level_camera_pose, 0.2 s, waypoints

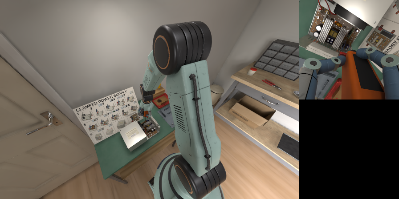R -27 624 439, -6 100 4, -56 -6 82, 32, tips 0 -14 143, 28 7 145, -22 21 145. Base. Camera 769, 0 73 68, 100 0 0
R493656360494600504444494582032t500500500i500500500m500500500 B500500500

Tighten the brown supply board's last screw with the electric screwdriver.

R493658360494600503444494582018t500524485i459486476m531475479
